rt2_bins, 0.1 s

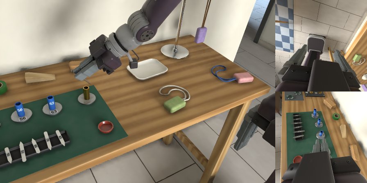R 545 -542 143, 68 -34 -65, -19 -94 28, 8. L 410 -55 211, 0 0 -100, 0 -100 0, 94. Camera 753 12 553, -47 -62 -63, -83 56 7

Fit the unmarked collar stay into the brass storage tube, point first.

0 123 121 127 135 109 120 236 128 128 128 128 128 128 0
